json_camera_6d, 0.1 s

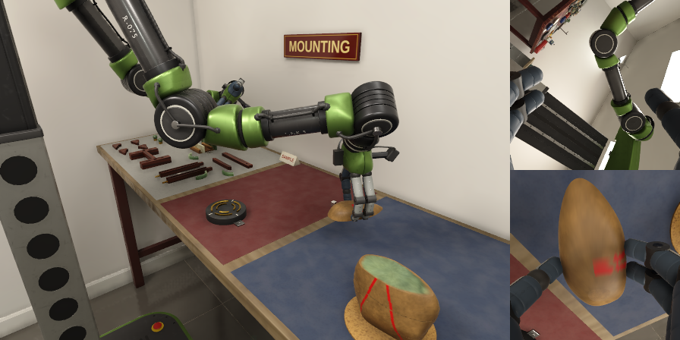R 214 78 725, 8 92 38, 10 37 -92, 53, tips 0 -37 144, 12 32 146, -12 34 146. L -89 -232 1097, -7 38 -92, 62 -70 -34, 91, tips 0 55 145, 12 -54 146, -12 -54 146. Base. Camera 480, -4 -93 -38
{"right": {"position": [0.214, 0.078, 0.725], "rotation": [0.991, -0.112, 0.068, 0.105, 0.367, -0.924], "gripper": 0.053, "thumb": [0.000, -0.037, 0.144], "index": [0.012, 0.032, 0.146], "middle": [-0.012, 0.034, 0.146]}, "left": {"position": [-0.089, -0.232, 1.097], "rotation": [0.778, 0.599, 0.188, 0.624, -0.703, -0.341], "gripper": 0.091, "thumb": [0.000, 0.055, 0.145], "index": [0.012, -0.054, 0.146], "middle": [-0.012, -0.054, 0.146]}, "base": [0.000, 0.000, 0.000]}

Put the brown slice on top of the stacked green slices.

{"right": {"position": [0.231, 0.069, 0.682], "rotation": [0.992, -0.028, -0.124, -0.104, 0.386, -0.917], "gripper": 0.038, "thumb": [0.000, -0.016, 0.140], "index": [0.012, 0.016, 0.142], "middle": [-0.012, 0.017, 0.143]}, "left": {"position": [-0.089, -0.232, 1.097], "rotation": [0.779, 0.599, 0.188, 0.623, -0.704, -0.341], "gripper": 0.092, "thumb": [0.000, 0.055, 0.145], "index": [0.012, -0.054, 0.146], "middle": [-0.012, -0.054, 0.146]}, "base": [0.000, 0.000, 0.000]}
